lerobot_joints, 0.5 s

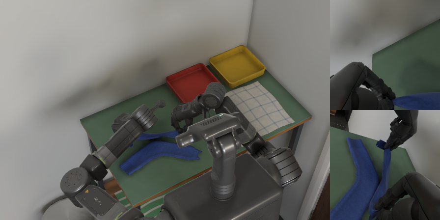R joints 36 23 -14 115 51 -100 -14, 461 -156 77, 0 0 -100, 64 77 0, 0, tips 14 38 125, 24 48 125, 6 50 126, -10 43 56, -22 42 51. L joints 76 15 -74 94 34 -99 83, 544 22 78, 0 0 -100, -96 -27 0, 0, tips 15 -39 125, 25 -48 125, 6 -48 125, -10 -41 57, -22 -41 51. Torso joints 242. Base. Camera -536 502 1588, 56 -33 -76, -51 -86 -1
{"right_j1.pos": 35.5, "right_j2.pos": 23.5, "right_j3.pos": -13.6, "right_j4.pos": 115.3, "right_j5.pos": 51.4, "right_j6.pos": -99.5, "right_j7.pos": -13.6, "right_grip.pos": 0, "right_thumb_x.pos": 14.4, "right_thumb_y.pos": 38.4, "right_thumb_z.pos": 124.9, "right_index_x.pos": 24.5, "right_index_y.pos": 47.8, "right_index_z.pos": 125.0, "right_middle_x.pos": 6.4, "right_middle_y.pos": 49.8, "right_middle_z.pos": 126.0, "right_ring_x.pos": -9.7, "right_ring_y.pos": 43.0, "right_ring_z.pos": 55.6, "right_little_x.pos": -22.1, "right_little_y.pos": 42.1, "right_little_z.pos": 50.6, "left_j1.pos": 75.8, "left_j2.pos": 15.1, "left_j3.pos": -73.8, "left_j4.pos": 94.0, "left_j5.pos": 34.4, "left_j6.pos": -99.4, "left_j7.pos": 82.7, "left_grip.pos": 0, "left_thumb_x.pos": 14.6, "left_thumb_y.pos": -39.5, "left_thumb_z.pos": 124.7, "left_index_x.pos": 24.8, "left_index_y.pos": -48.1, "left_index_z.pos": 125.0, "left_middle_x.pos": 6.0, "left_middle_y.pos": -48.5, "left_middle_z.pos": 125.4, "left_ring_x.pos": -9.6, "left_ring_y.pos": -41.3, "left_ring_z.pos": 56.7, "left_little_x.pos": -21.7, "left_little_y.pos": -41.4, "left_little_z.pos": 51.3, "t1.pos": 242.3, "forward.pos": 0.0, "left.pos": 0.0, "turn_left.pos": 0.0}

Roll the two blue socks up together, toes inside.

{"right_j1.pos": 32.5, "right_j2.pos": 24.1, "right_j3.pos": -13.2, "right_j4.pos": 118.4, "right_j5.pos": 51.1, "right_j6.pos": -99.1, "right_j7.pos": -12.9, "right_grip.pos": 0, "right_thumb_x.pos": 21.2, "right_thumb_y.pos": 83.0, "right_thumb_z.pos": 98.9, "right_index_x.pos": 16.1, "right_index_y.pos": 27.8, "right_index_z.pos": 113.9, "right_middle_x.pos": 3.5, "right_middle_y.pos": 27.9, "right_middle_z.pos": 111.9, "right_ring_x.pos": -9.8, "right_ring_y.pos": 43.2, "right_ring_z.pos": 55.5, "right_little_x.pos": -21.8, "right_little_y.pos": 42.1, "right_little_z.pos": 50.5, "left_j1.pos": 74.3, "left_j2.pos": 15.8, "left_j3.pos": -74.4, "left_j4.pos": 97.3, "left_j5.pos": 33.5, "left_j6.pos": -100.8, "left_j7.pos": 84.7, "left_grip.pos": 0, "left_thumb_x.pos": 21.4, "left_thumb_y.pos": -82.6, "left_thumb_z.pos": 98.5, "left_index_x.pos": 15.6, "left_index_y.pos": -27.2, "left_index_z.pos": 114.1, "left_middle_x.pos": 3.7, "left_middle_y.pos": -28.0, "left_middle_z.pos": 111.3, "left_ring_x.pos": -10.8, "left_ring_y.pos": -43.5, "left_ring_z.pos": 55.5, "left_little_x.pos": -21.1, "left_little_y.pos": -40.8, "left_little_z.pos": 51.5, "t1.pos": 242.3, "forward.pos": 0.1, "left.pos": 0.0, "turn_left.pos": 0.0}
